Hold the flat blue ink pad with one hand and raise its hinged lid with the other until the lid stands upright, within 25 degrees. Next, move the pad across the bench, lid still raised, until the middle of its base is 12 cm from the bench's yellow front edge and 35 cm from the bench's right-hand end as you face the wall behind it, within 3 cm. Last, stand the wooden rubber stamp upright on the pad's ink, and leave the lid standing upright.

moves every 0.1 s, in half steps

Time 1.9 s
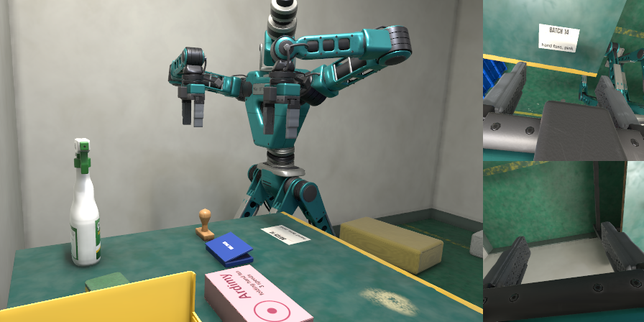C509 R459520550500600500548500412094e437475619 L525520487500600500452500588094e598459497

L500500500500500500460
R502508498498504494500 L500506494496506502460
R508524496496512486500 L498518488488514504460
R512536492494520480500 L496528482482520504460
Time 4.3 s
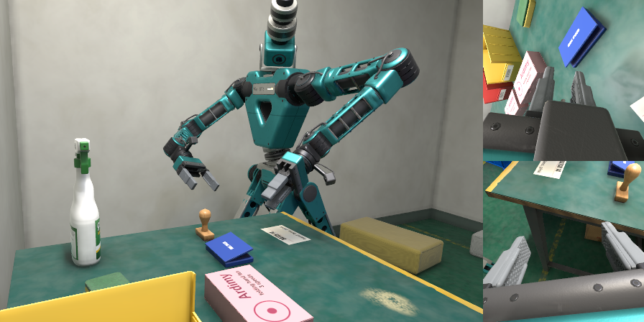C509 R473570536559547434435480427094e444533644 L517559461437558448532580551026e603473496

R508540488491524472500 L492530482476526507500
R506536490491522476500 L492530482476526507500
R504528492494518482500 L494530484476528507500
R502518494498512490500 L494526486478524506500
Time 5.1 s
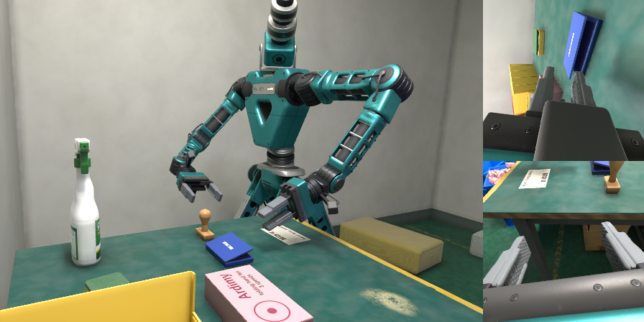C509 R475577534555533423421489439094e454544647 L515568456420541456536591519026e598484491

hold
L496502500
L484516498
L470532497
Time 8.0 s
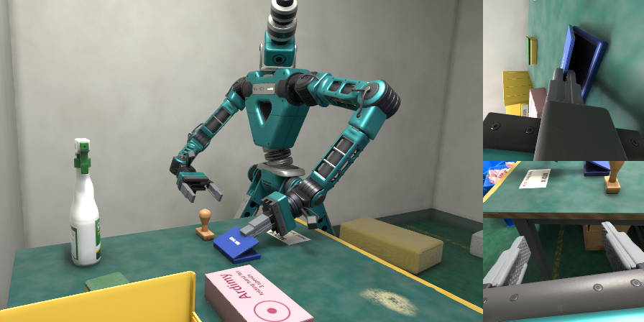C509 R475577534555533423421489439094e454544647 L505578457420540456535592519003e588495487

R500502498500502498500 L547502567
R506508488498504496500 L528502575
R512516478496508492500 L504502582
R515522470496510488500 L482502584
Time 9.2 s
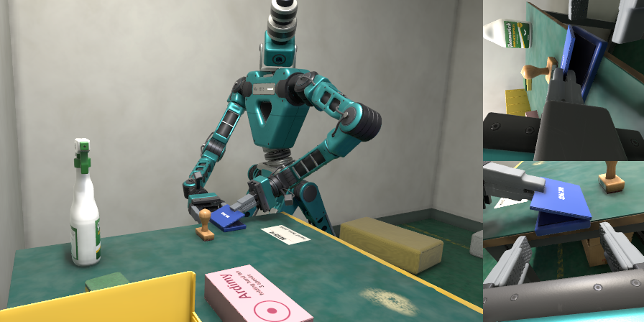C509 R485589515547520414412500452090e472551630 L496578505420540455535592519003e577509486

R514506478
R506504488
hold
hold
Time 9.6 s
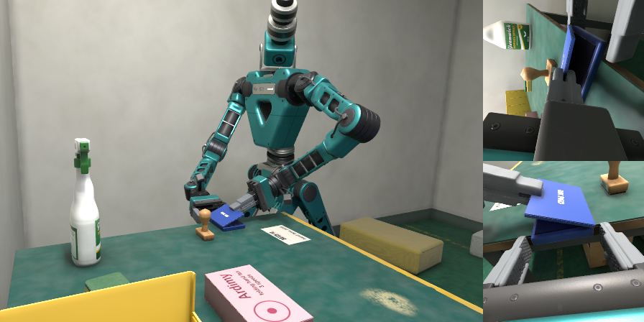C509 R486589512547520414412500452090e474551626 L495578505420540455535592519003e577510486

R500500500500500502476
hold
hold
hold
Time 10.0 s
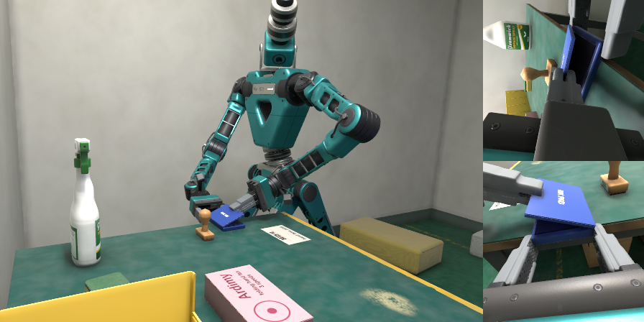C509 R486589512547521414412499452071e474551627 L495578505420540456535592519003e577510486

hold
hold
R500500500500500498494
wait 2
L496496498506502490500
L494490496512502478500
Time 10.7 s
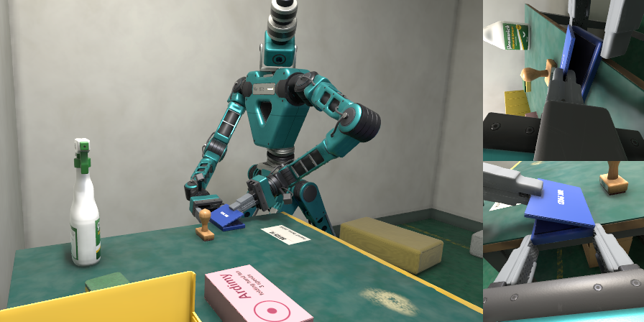C509 R486589512547521414412500452071e474551627 L495578505421543457538590521004e577509486

L490488494515500472500
L490488494517500470500
L488488492517500470500
L488488492517500470500
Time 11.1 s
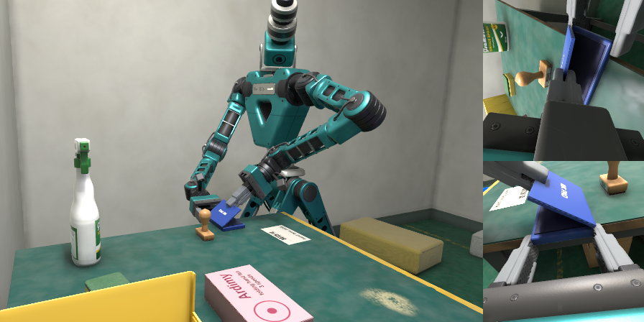C509 R486589512547520414412500452071e474551627 L493574504433565463557576531004e579501484

L486490492517500468500
L486492490517500468500
L486494490517500470500
L486494490517500470500
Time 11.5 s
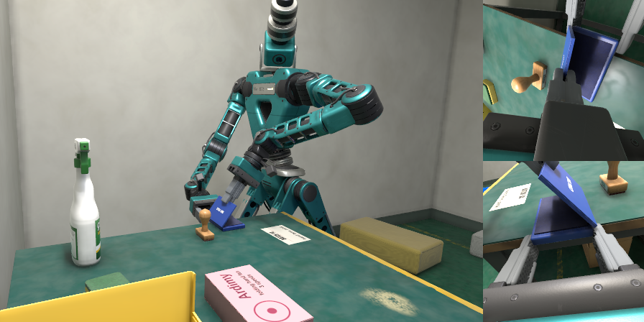C509 R486589512547520414412500452071e474551627 L490572503451583473573556540003e576497483

L486496490517500468500
L484498490517500468500
L484500490515500468500
L486500490515500468500e446494493
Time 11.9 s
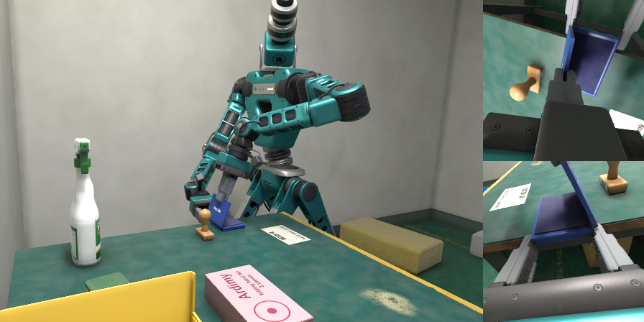C509 R486589512547520414412500452071e474551626 L487570501472595485583532545003e567496481

L486502490517500468500e442494495
L486504490515500468500
L488504492513500474500
L492504494510500480500
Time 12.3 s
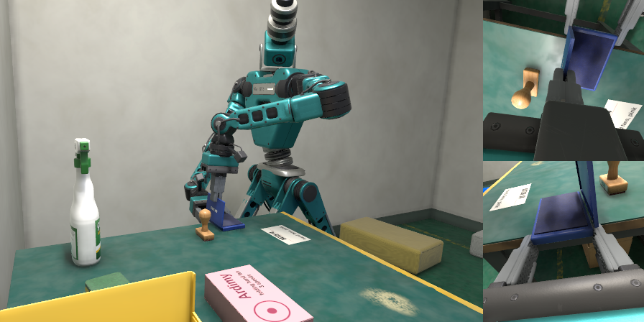C509 R486589512547520414412500452071e474551627 L483569499493600497588507548003e556496480

L496506496506500488500
hold
hold
hold
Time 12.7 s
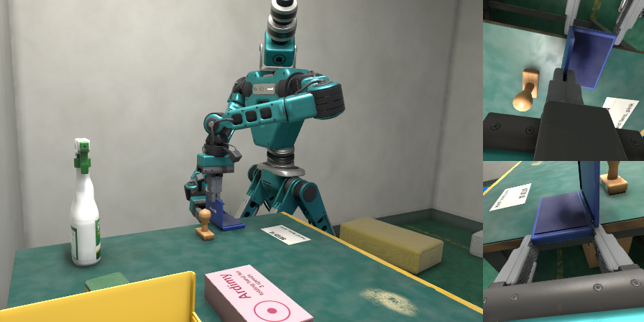C509 R486589512547520414412500452071e474551627 L483569499498600500588502548003e553496480

R500500500500498500521
hold
hold
hold
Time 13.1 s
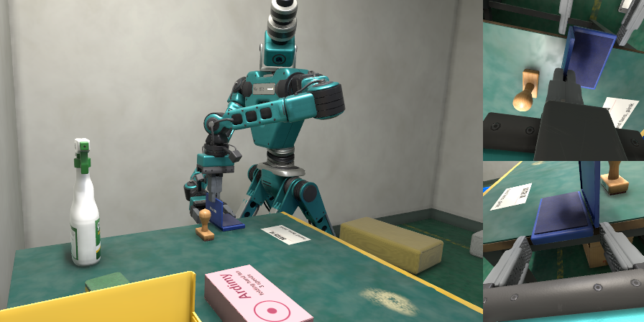C509 R486589512548520414413500451092e474551626 L483569499498600500588502548003e553496480

hold
R500500500
R492496512 L512504488
R481492536 L527504465
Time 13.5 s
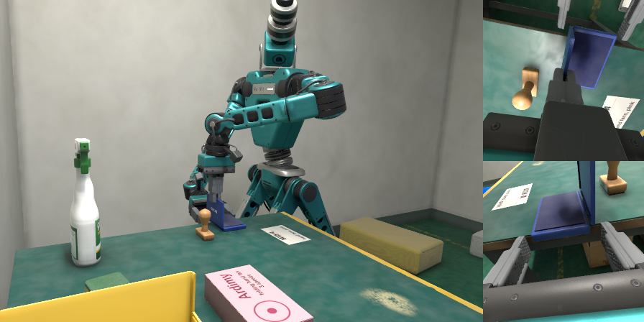C509 R485589514548520414413500451092e473551628 L484569497498600500588502547003e554496480

R469488557 L543502443
R463484567 L550502429
R465484565500500500500 L552502425
R471488555 L550502423
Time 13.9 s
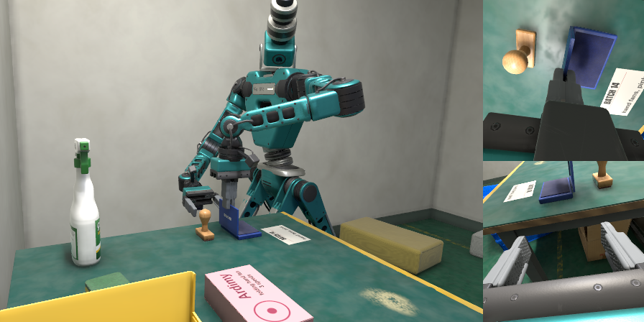C509 R477585528547521414412500452092e467552643 L495569482498600500588501548003e565494480

R481492536 L548502423
L548502423
R498498502 L546502423
L544502421
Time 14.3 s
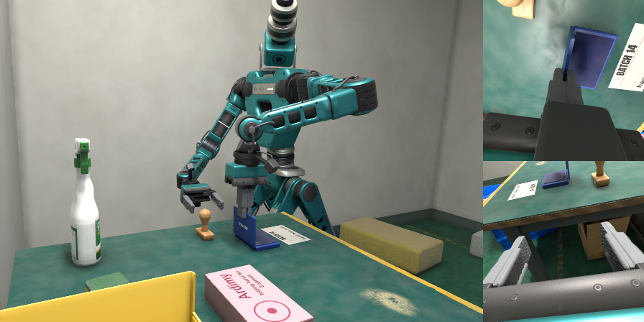C509 R475585532547521414412500452092e465552648 L505569465498600500588501548003e574493482

L546502421
L546502423
L550502427
L559502433
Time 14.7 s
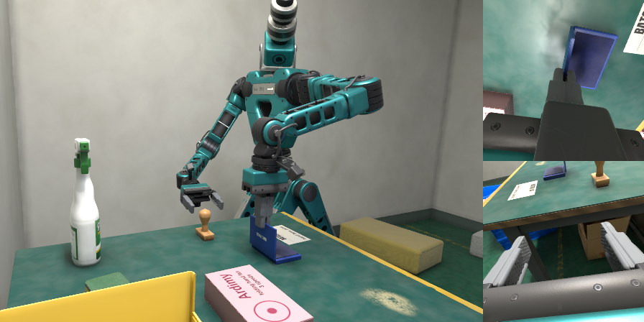C509 R475585532547521414412500452092e465552648 L516569448498600500588501548003e577492483

L569502447
L579502462
L584502480
L588502494
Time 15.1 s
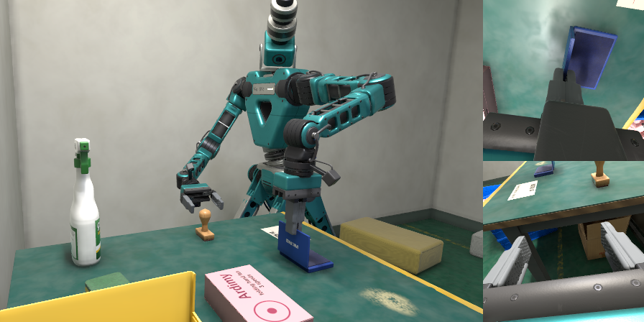C509 R475585532547521414412500452092e465552648 L533569441498600500588502548003e586490485

L580504504
L566504509
L546504507
L522504504
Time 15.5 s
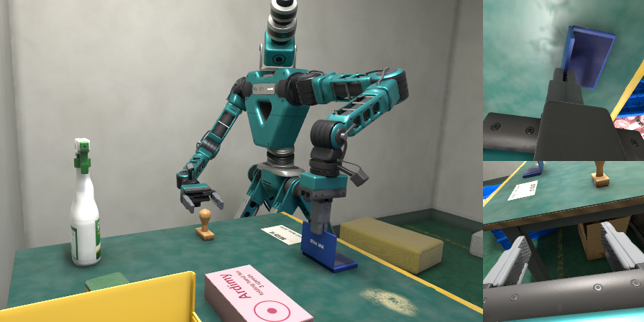C509 R475584532547521414412500452092e465552648 L546569442498600499588502548003e596486490

hold
hold
L500500500500500500500
hold
hold
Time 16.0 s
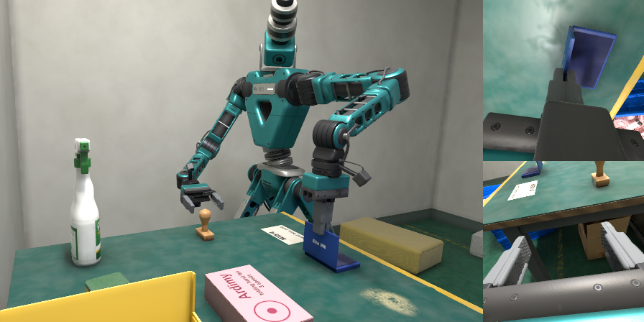C509 R475585532547521414412500452092e465552648 L547569442498600499588502548003e596486490

hold
L498500500500500500519
hold
hold
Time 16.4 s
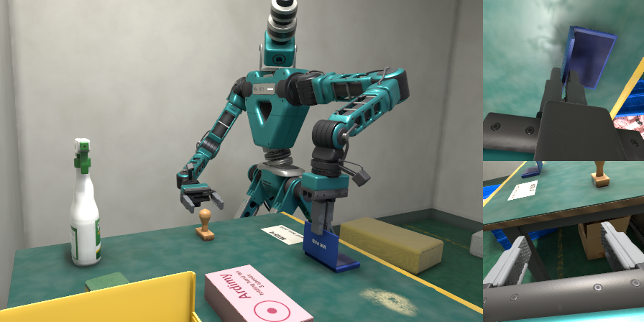C509 R475585532547521414412500452092e465552648 L546569442498600499588502548015e596486490

hold
L498498500500500500518
L498480500500500498500
L498456502500498498527
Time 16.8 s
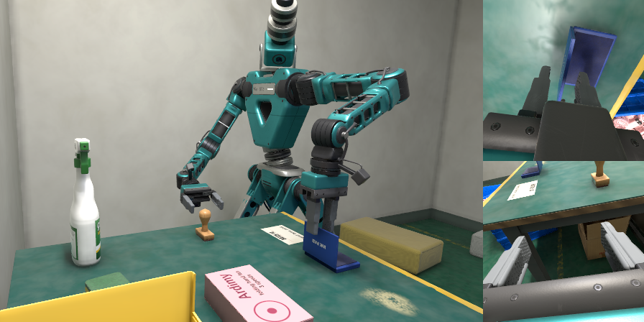C509 R475585532547521414412500452092e465552648 L546567442498600499588502548040e596486490

L484452512502488502500
L466464521502476506500
L455482527502470508500
L451496529504468508500
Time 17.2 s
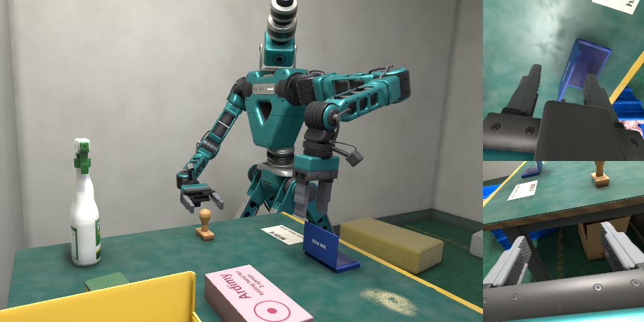C509 R475585532547521414412500452092e465552648 L540559446495600500579504561058e598485491

L449502529504466508500
L451502529504464508500
L451502529502466508500
L449504529502466508500
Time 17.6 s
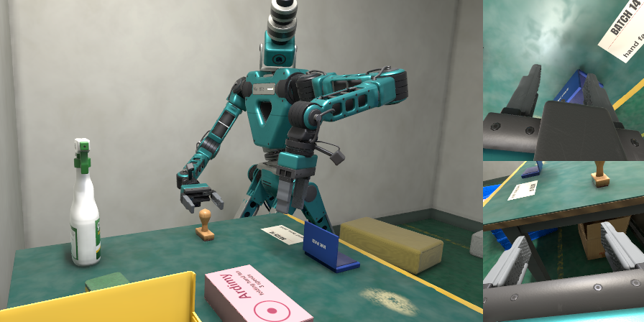C509 R475585532547521414412500452092e465552648 L528560453489599500560507580058e595486490

L449504529504466508500
L451502529504466510500
L451502529502466510500
L451502527502464508500
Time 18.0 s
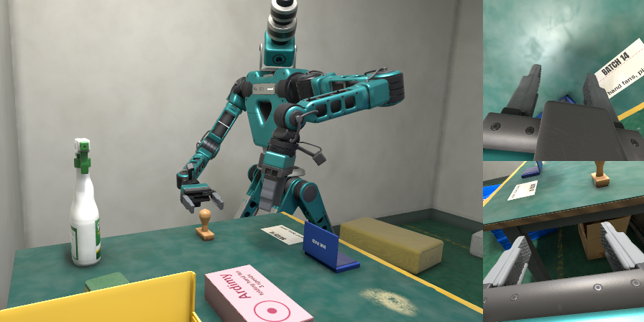C509 R475585532547521414412500452092e465552648 L517560459482598498536508593058e592487488

L451502527504464508500
L451502527504466508500
L451502529502466508500
L451502527502466508500
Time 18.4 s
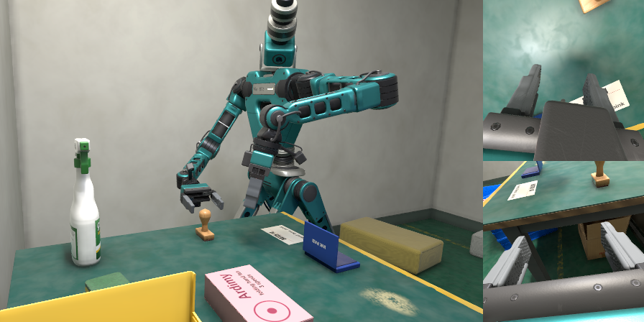C509 R475585532547521414412500452092e465552648 L506561465477597495510507599058e588489486

L451502527504466510500
L451502527504466510500
L451500529502466508500
L451500529502464508500
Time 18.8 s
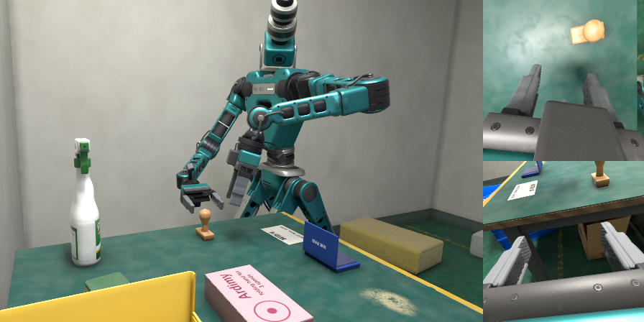C509 R475585532547521414412500452092e465552648 L495561472473596491483505598058e581492484

L451502527504464508500
L453502525504466508500e462510491
L458502523502470508500e466508493
L466502519500476506500e470508495
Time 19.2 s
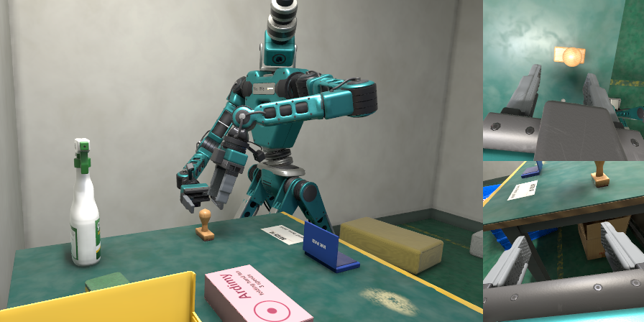C509 R475585532547521414412500452092e465552647 L485561477470594485459501591058e573494482

L480502512502486504500e480502496
Le494498498
L500498500500500500500
hold
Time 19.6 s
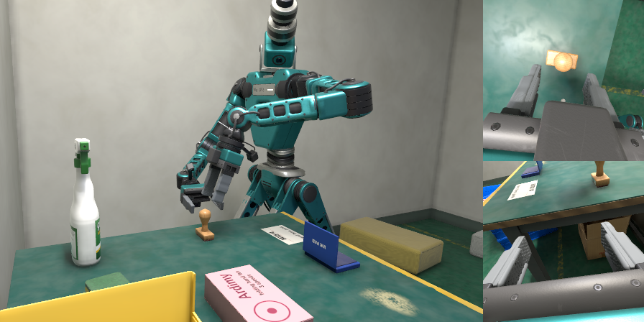C509 R475585532547521414412500452092e465552648 L482562479470594484453500588058e571495481

L500502500500500500488
L494518496
L488540492
L484556492
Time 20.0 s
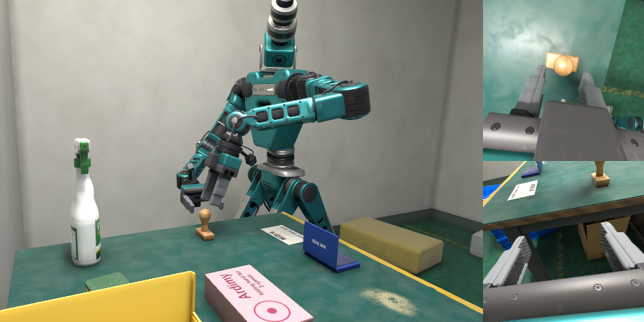C509 R475585532547521414412500452092e465552648 L481566478470594484453500588046e569496481

L482562490
L482556490500498500500
L486546492
L492526496
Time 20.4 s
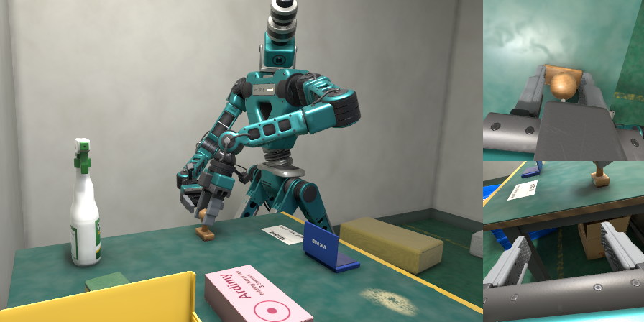C509 R475585532547521414412500452092e465552648 L477578476470594484452500588046e562501481

hold
L500500500
L500500500
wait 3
L498498500
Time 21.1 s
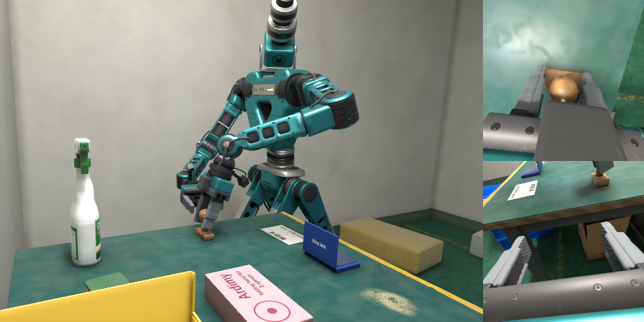C509 R475585532547521414412500452092e465552648 L477579476470594484452500588046e562502481

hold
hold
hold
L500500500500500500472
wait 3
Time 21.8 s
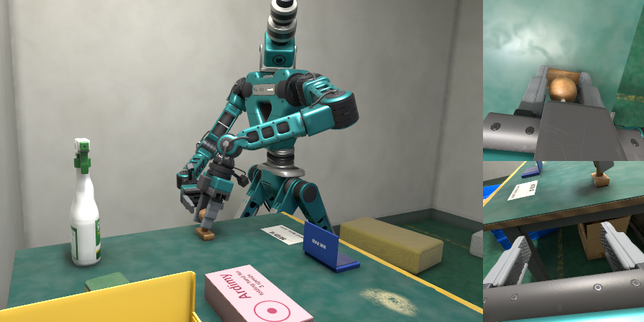C509 R475585532547521414412500452092e465552648 L476579476470594484452500588036e562501481

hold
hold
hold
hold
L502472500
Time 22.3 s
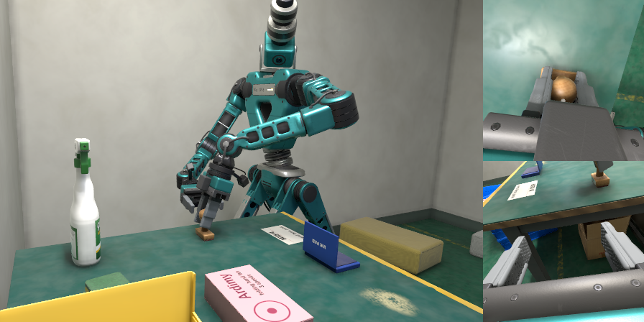C509 R475585532547521414412500452092e465552648 L476579476470594484452500588030e562501481

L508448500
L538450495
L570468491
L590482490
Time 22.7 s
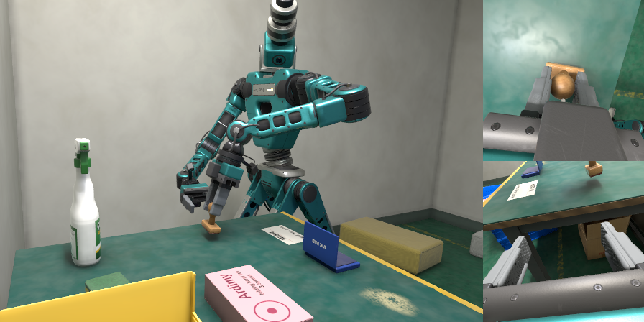C509 R475585532547521414412500452092e465552648 L485570475470594484452500588032e572496482

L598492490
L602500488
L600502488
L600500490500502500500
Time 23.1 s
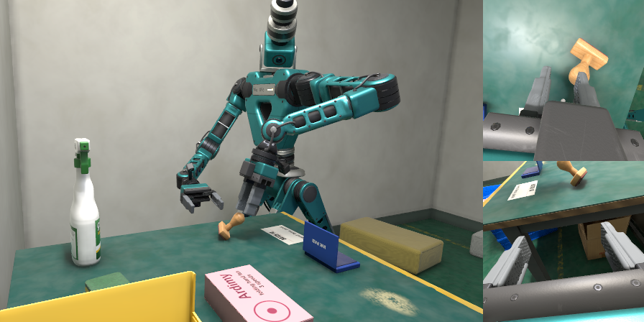C509 R475585532547521414412500452092e465552648 L507568472470594484452500588033e591489488

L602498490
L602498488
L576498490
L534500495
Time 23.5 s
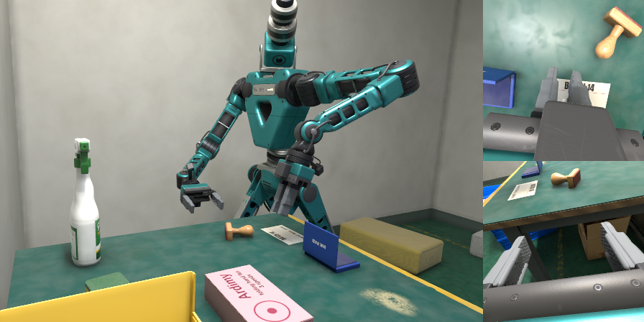C509 R475584532547521414412500452092e465552648 L527568470469594484453500588018e605479497

hold
hold
L480508510500512496534
L458516523502524494500
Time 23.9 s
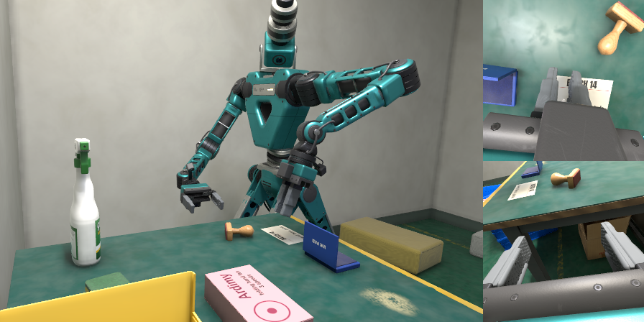C509 R475584532547521414412500452092e465552648 L526569471470594485456500590019e604480496

L447522529504530492500
L443526533502534490516
L439530533502534490500
L443534529502530492500
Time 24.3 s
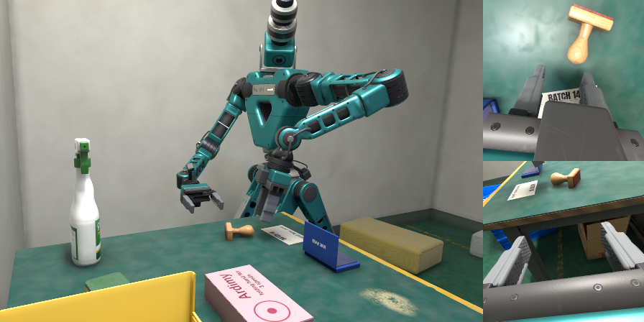C509 R475585532547521414412500452092e465552648 L514574478474596494480500598044e593488489

L460540517502520494500
L478546506
L488542500
L492530498
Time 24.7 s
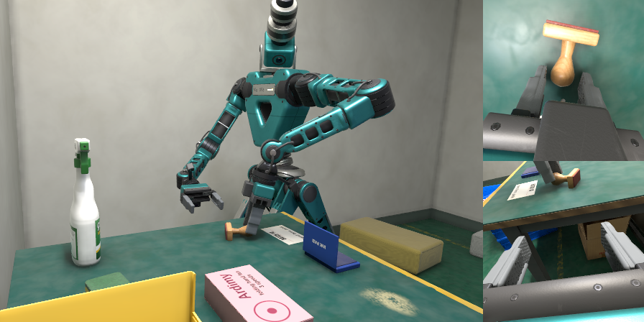C509 R475585532547521414412500452092e465552648 L507584480476597497489500599044e585494485

L496518500
hold
hold
hold
L500498500500500500497
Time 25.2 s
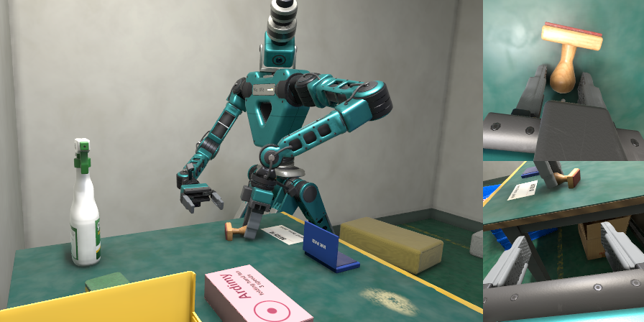C509 R475585532547521414412500452092e465552648 L507586480476597497489500599044e583495485

L500498500500500500496
hold
L500500500500500500497
hold
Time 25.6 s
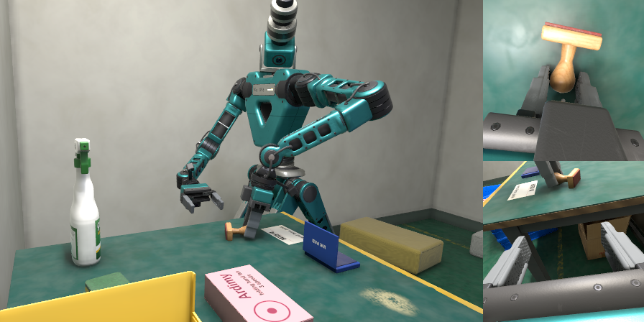C509 R475585532547521414412500452092e465552648 L507586480476597497489500599037e583495485

L500500500500500500497
hold
L500500500500500500497
hold
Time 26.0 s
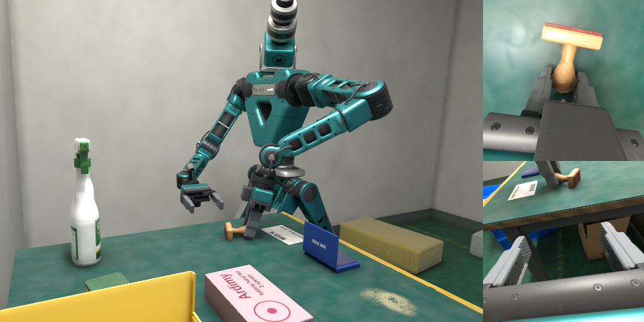C509 R475585532547521414412500452092e465552648 L507586480476597497489500599032e583495485

L500500500500500500497
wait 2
L498494500500500500496
L496480498500500500509
L494466498
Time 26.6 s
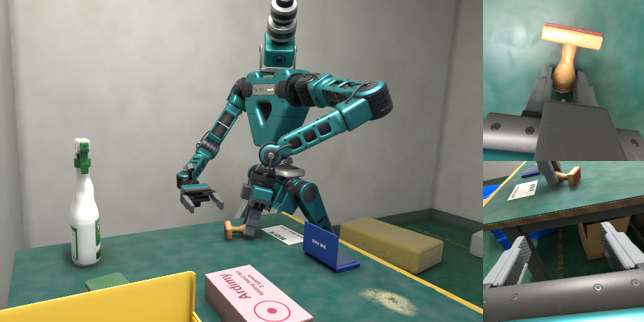C509 R475585532547521414412500452092e465552648 L506584480476597497489500599031e584494485

L494460500
L492458500
L490456498
L490458500
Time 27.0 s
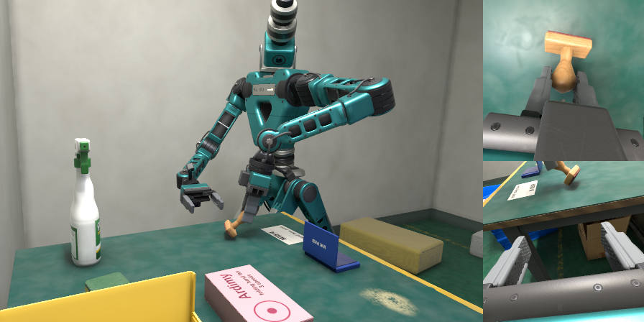C509 R475585532547521414412500452092e465552648 L505575480476597497489500599031e586492485

L492466498
L494478498
L498490500
hold
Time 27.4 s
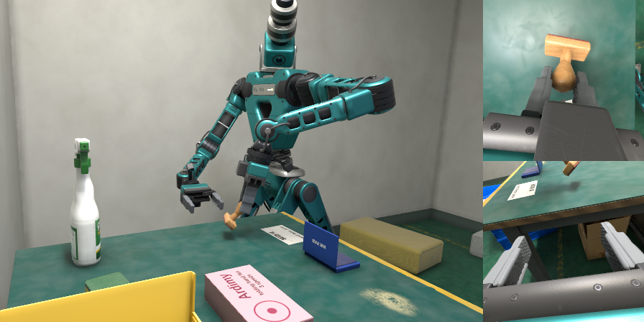C509 R475585532547521414412500452092e465552648 L504569480476597497489500599031e586491485

hold
hold
L530498495502496492490
L562494491506492482500
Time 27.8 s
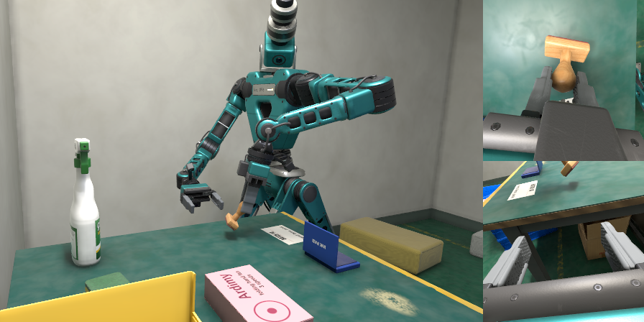C509 R475585532547521414412500452092e465552648 L506569479479598497487500599031e587491486

L582490486507488476500
L590490484509486472500
L594490484509484472500
L594488486509484472500
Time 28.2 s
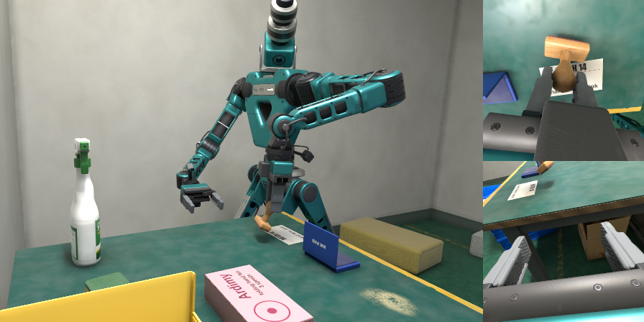C509 R475585532547521414412500452092e465552648 L525567476498600503477497597030e594486489

L592488484509486472500
L590490480509486472500
L579494468507486472500
L565498457507486472500
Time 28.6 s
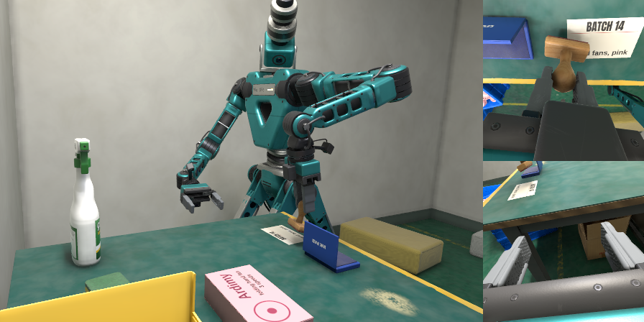C509 R475585532547521414412500452092e465552648 L545565471518598510465496594030e598483491

L549502445507486474500
L537506437508488478500
L529510431506490480500
L523510432504492480500
